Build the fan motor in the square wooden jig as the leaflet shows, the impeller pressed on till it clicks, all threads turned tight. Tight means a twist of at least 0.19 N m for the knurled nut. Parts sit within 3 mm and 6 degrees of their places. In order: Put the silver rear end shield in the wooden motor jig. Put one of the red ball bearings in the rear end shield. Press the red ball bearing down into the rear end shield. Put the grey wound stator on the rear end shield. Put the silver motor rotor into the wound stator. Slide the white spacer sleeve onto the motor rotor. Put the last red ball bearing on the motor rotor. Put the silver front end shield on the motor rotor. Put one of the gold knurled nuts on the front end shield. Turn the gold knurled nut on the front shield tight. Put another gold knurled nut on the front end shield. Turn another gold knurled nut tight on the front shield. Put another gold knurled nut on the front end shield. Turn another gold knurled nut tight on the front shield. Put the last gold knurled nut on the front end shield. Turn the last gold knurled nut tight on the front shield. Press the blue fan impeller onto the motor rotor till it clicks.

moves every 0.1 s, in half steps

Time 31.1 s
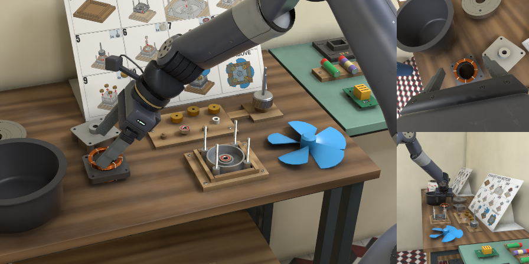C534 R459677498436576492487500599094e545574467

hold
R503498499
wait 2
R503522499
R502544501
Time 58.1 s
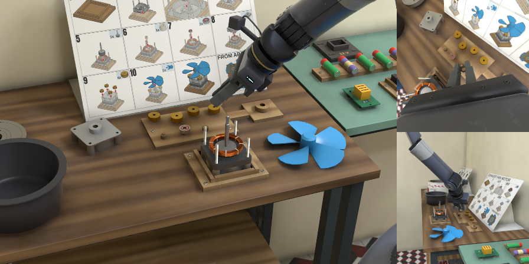C534 R512670533438577514522500597013e574564477

R508430427500518500500
R510440419500516500500
R510446413500514500500
R509460414500510500500
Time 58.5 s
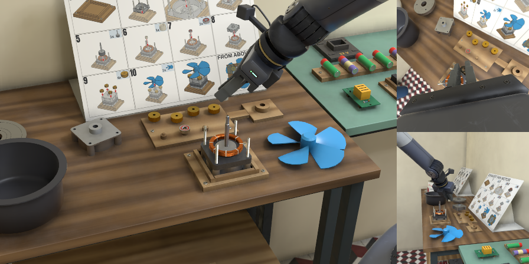C534 R514658515440577522534499594013e580552456

R507472420499508502500
R506494441
R505512463
R502512481498500499500
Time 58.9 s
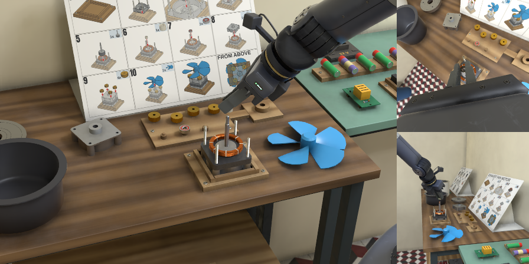C534 R516657504440577523536500593013e584548446

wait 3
R502500501
hold
hold
R500500500
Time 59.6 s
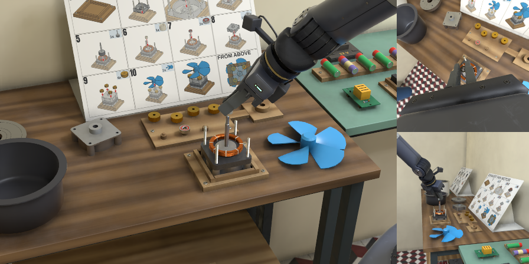C534 R516657503440577523537500593013e584548446

R499502502
R499506502501500498500
R499508502
R500508500
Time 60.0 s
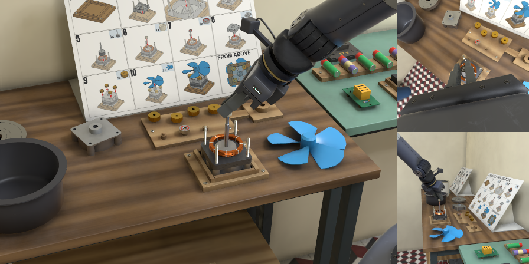C534 R515659504441577524537500593013e583549447

R500510500
R501512498
R502512501
R502510501
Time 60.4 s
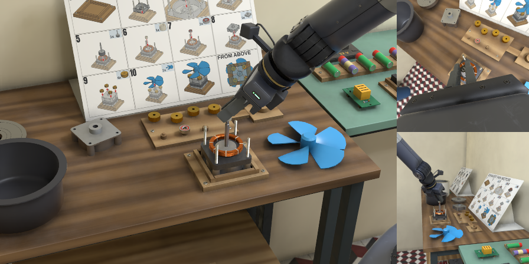C534 R515661504441577523537500593013e582549448

R500510500
R500510500
R502510501
R503512499
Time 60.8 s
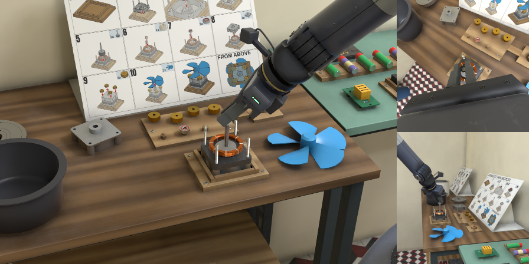C534 R515664504441577524537500593013e580550450

R501512498
R500510500
R502510501
R502510501
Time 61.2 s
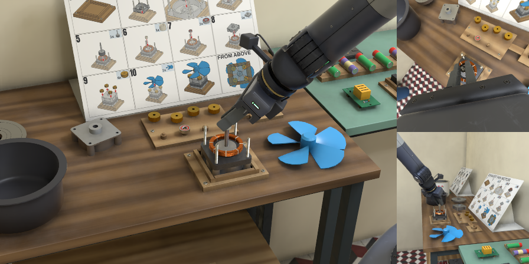C534 R515666504441577524537500593013e579551452

R501510498
R501510498
R500512500
R502512501
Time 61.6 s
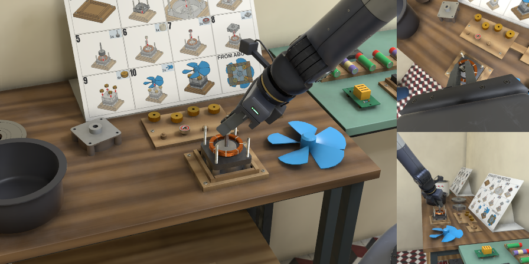C534 R515669504441577524537500593013e577552454

R502510501
R502510501
R500510500
R500510500
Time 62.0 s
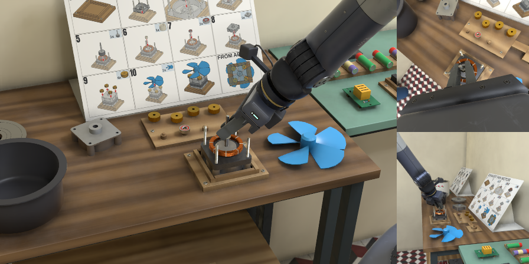C534 R515671504441577524537500593013e576553456

R500510500
R502512501
R502510501
R503510499
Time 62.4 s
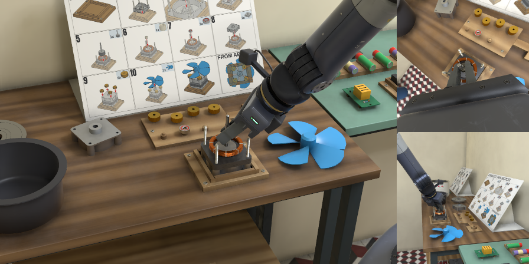C534 R515674504441577524537500593013e575554458

R501510498
R500510500
R500510500
hold
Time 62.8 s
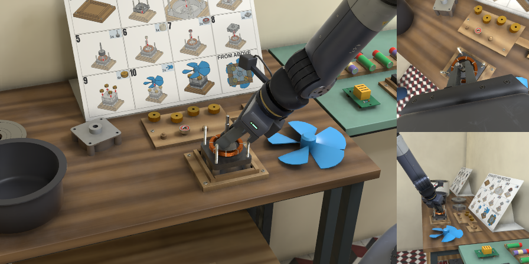C534 R515676504441577524537500593013e573555460

hold
hold
R502500501500500500510
R502500501500500500508
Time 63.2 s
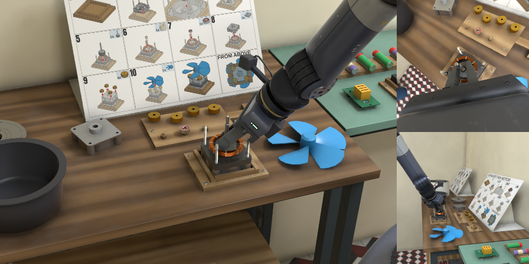C534 R515676504441577524537500593023e573555460

hold
hold
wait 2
R500468500
R500436500
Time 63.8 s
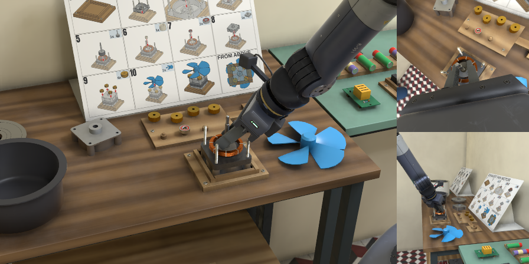C534 R515674504441577523537500593021e575554458

R500412500
R495410507
R476454535500496500500
R453508567500490500519
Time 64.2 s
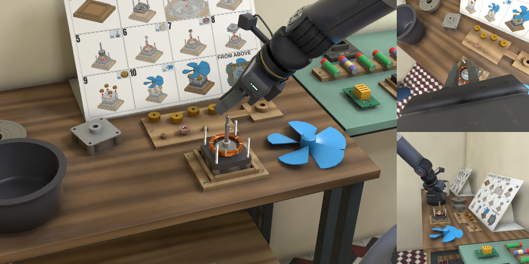C534 R513658507440577523535499594021e582550449

R441546579500486500500
R443558575500484500500
R449562567500486500500
R457564558499488502500
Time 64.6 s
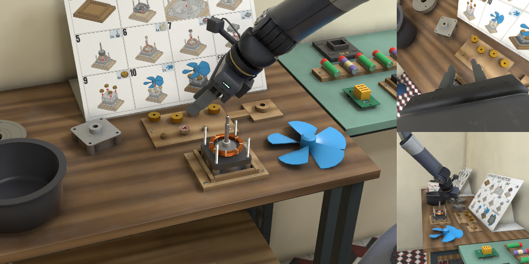C534 R500669523439578516525500597040e569560468

R469558541499490502500
R482546525500494500500
R493526512502496501500
R498508504
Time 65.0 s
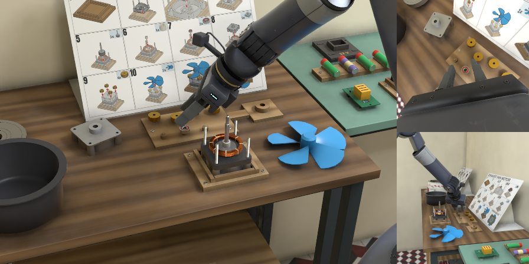C534 R495679529438577512519500598040e563569478

hold
R501498498
hold
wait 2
R501512498500502500491
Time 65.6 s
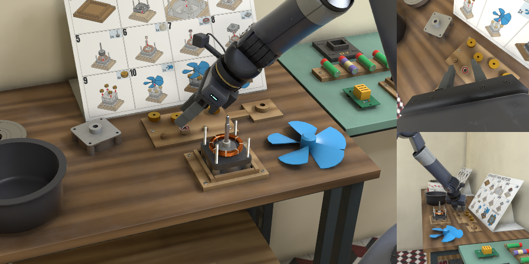C534 R495679529437577512519500598040e563569478

R501526498
R501528498
R503520499
R503508499
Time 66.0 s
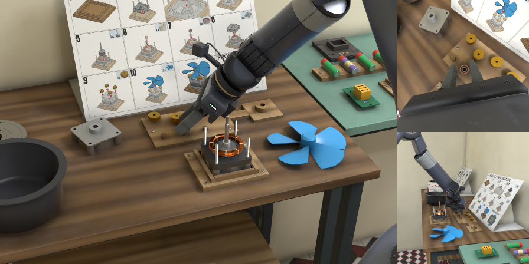C534 R495685529438577513520500598031e561572480

hold
hold
R500500500500500500469
hold
hold
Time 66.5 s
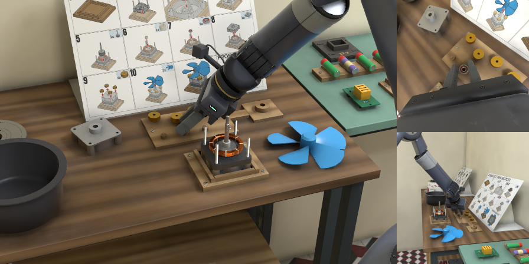C534 R495685529438577513520500598022e561572480

hold
hold
hold
R504466495500502500500
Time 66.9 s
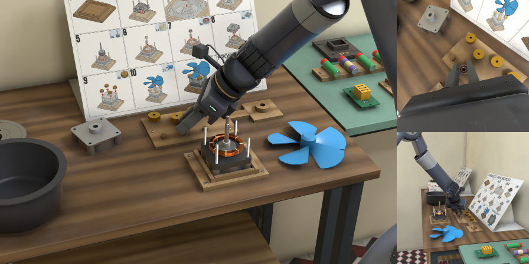C534 R495685529438577513520500598021e561572480

R509434489500504500500
R523416473500508500500
R535410456500512500500
R546412440500514500500
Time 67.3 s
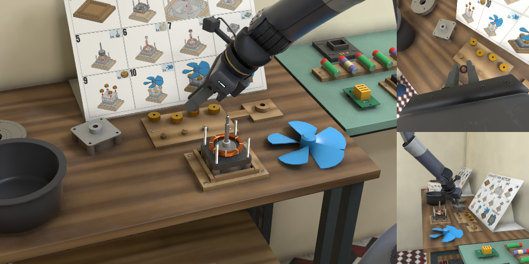C534 R501666522439577518527500596021e569560468

R552428431500514500500
R557444425500512500500
R556462427500510500500
R542490444500506500500
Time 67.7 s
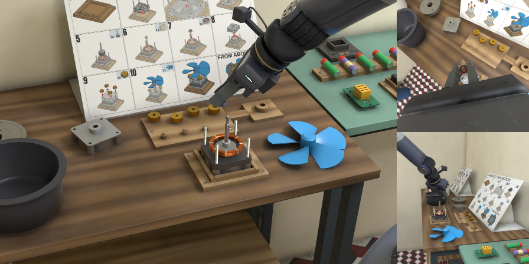C534 R513655507440577524536499593021e582549448

R527510464498504499500
R514512482
hold
R502502501
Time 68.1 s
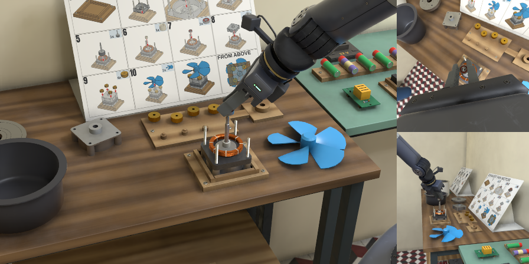C534 R515657503441577524537500593021e584548445

hold
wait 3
R500500500
R497504501
R497508501501500498500
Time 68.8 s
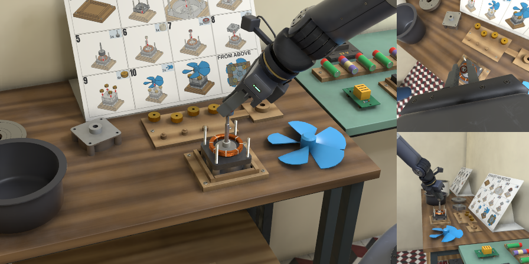C534 R515658504441577524537500593021e583549446

R500508500
R502510501
R502512501
R502510501
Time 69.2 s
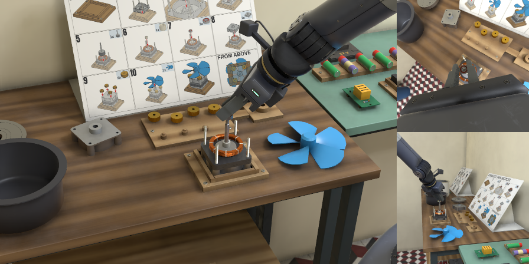C534 R515660504442578524537499593021e582549448

R503510499
R503510499
R500510500
R500510500
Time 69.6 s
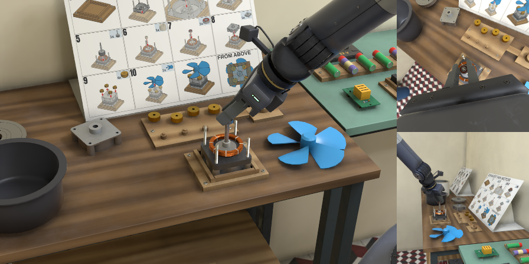C534 R515663504442578524537499593021e581550449

R500512500
R502512501
R502510501
R501510498
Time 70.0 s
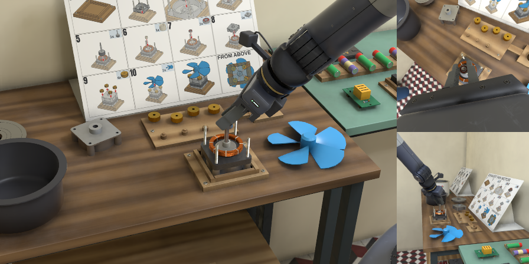C534 R515665504442578524537499593021e579551451

R501510498
R502510501
R502510501
R500512500
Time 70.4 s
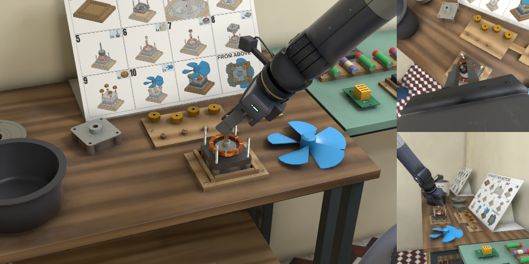C534 R515668504442578524537499593021e578551453

R500512500
R502510501
R502510501
R500510500
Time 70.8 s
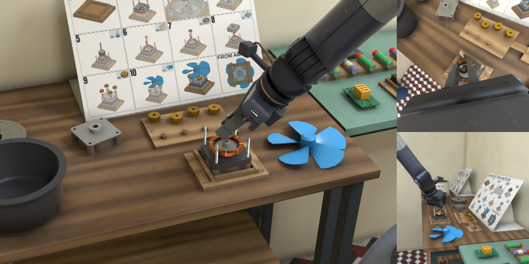C534 R515670504442578524537499593021e577552455

R501510498
R501510498
R500510500
R502510501
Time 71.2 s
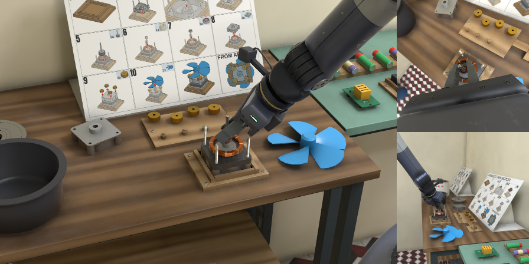C534 R515673504442578524537499593021e575553457

R502508501
hold
hold
R500500500498500499510
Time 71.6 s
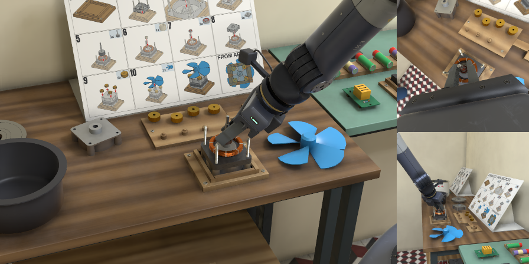C534 R515673504441577524537499593021e575554458

R500500500498500499508
hold
hold
hold
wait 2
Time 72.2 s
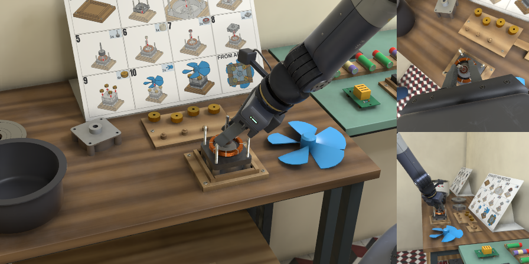C534 R515673504442578523537500593029e575554458

R500466500500498500500
R493436501500496500500
R467426510502488501500
R436436520501480503500
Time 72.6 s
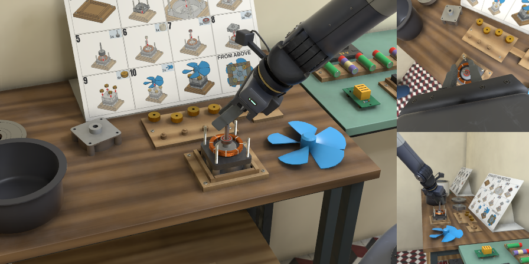C534 R512663505440577521533499595029e579551451

R411454528499474502500
R399476532500472500500
R395494535501470503500
R393504534500468504511
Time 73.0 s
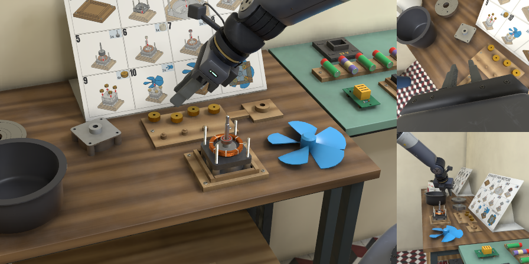C534 R491657511437577508512499599029e570556459

R393516534500468504500
R396522533501470503500
R399532532501472503500
R404540530498474504500
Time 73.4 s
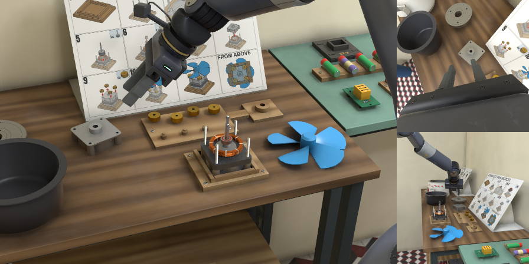C534 R467662519436576493489500599040e554570472

R416550526498476504500
R431558522500480504500
R455556513500488504500
R478546506501492503500
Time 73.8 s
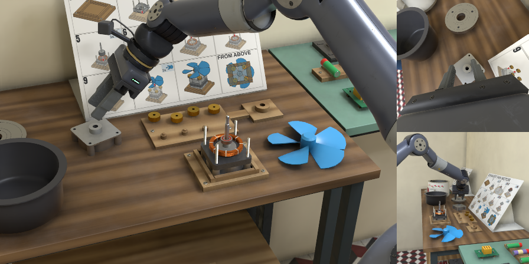C534 R452674523436575483475500597040e543588481

R492526503
hold
hold
hold
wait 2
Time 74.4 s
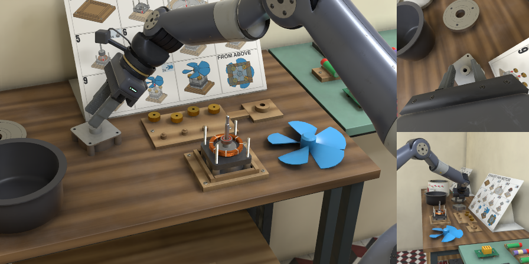C534 R451677524436575483473500596040e541591483

hold
R503512499499500502497
R503524499
R502526501
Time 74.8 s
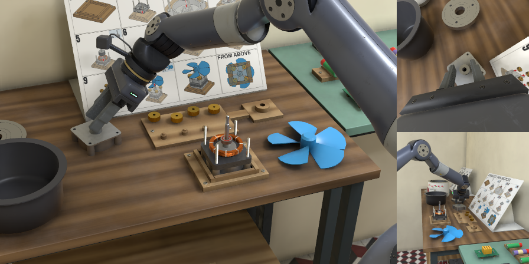C534 R451681524436574482473500596037e541593483

R502518501
R502508501
hold
hold
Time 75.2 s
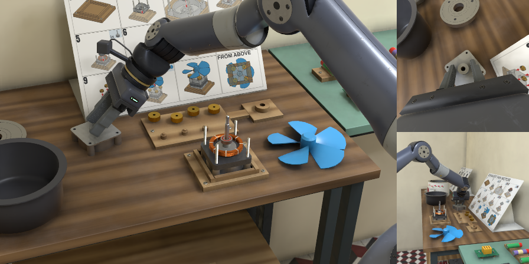C534 R451683524436574482473500596037e540594484

R501498498500500500463
hold
hold
hold
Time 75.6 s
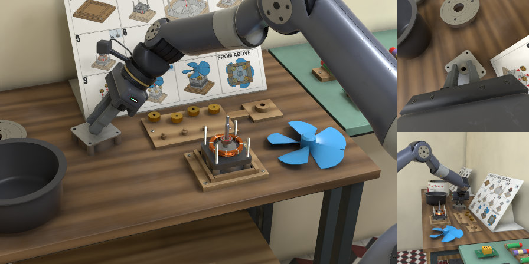C534 R451683524436574482473500596023e540594484

hold
hold
R516474494500502500500
R535448485500504500500
R556432477500506500500
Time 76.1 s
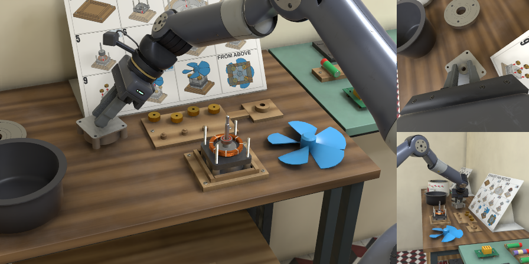C534 R456676522435574484475500597023e543588482

R573430469500508500500
R583428465500510500500
R586432464498510499500
R589436463498512499500
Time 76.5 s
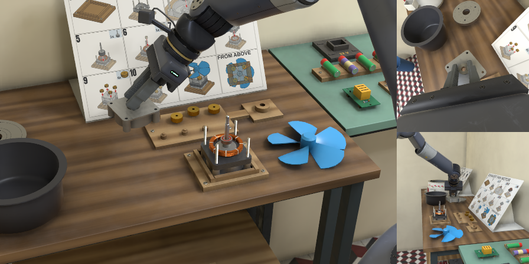C534 R473661514434574489483500599023e556569472

R591440462500512500500
R595442459500512500500
R597448460498514499500
R599456459499514497500
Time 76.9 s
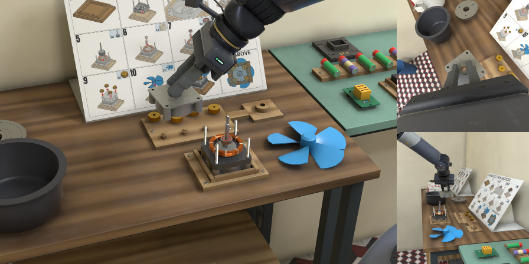C534 R494649506433574496494500600023e573555458

R599468459501514498500
R594492461500514500500
R583518466498512499500
R553536480498508499500
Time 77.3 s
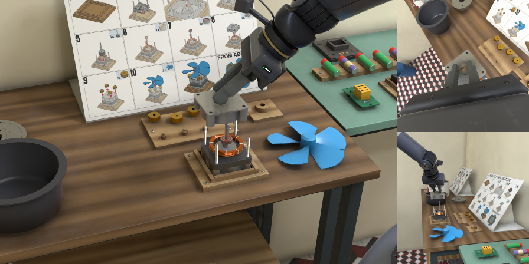C534 R513649498433574502503500600023e586548445

R524544491
R508530497501502498500
hold
hold
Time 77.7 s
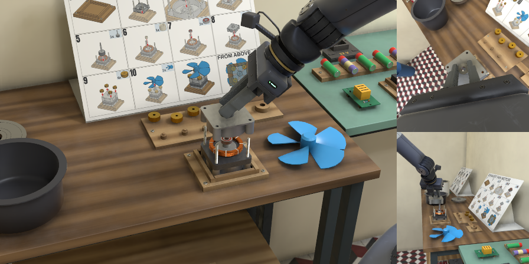C534 R515654497434575503505500600023e585549447

hold
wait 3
R501500503
R501500507
R501500512
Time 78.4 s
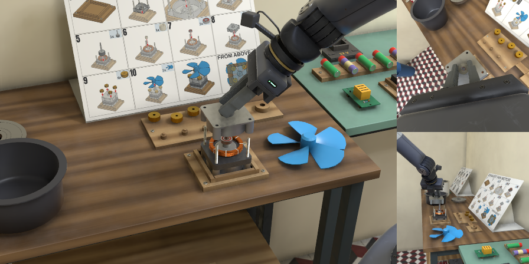C534 R514654498434575503505500600023e585549447

R501500512
R503500512
R503500512
R501502512
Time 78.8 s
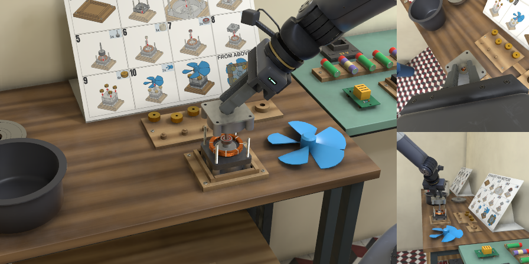C534 R515655501434575503505500600023e584549449

R502502510
R502500510
R501502507
R500506504
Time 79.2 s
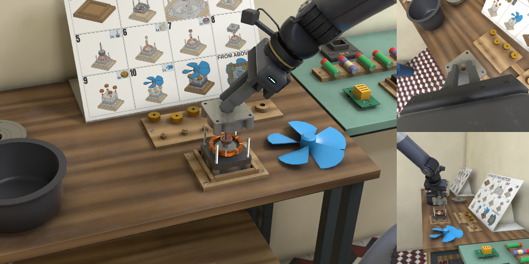C534 R515655503434575503505500600023e584550451

R502508501
R503510499
R500510500
R500510500
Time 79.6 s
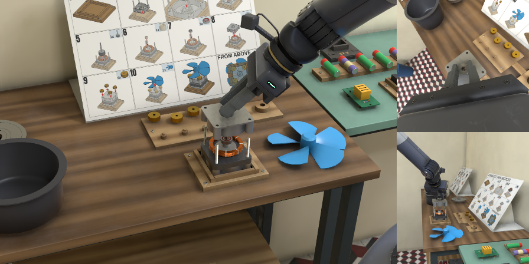C534 R515658503434575503505500600023e583550453

R502510501
R503510499
R501510498
R500510500
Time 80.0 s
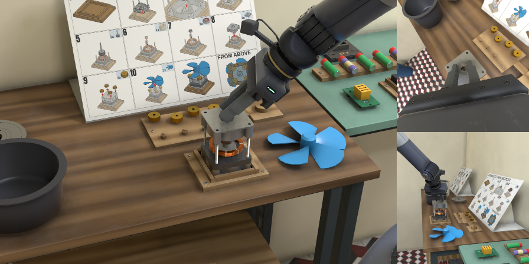C534 R515660503434575503505500600023e582551455

R502510501
R503510499
R501510498
R500510500
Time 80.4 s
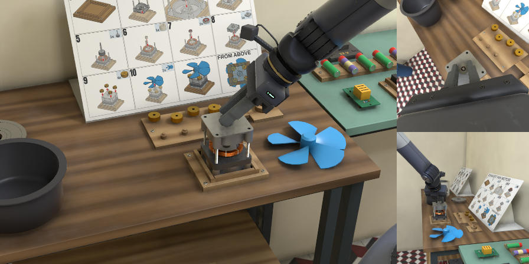C534 R515663503434575503505500600023e581552456

R500510500
R502510501
R501510498
R501510498
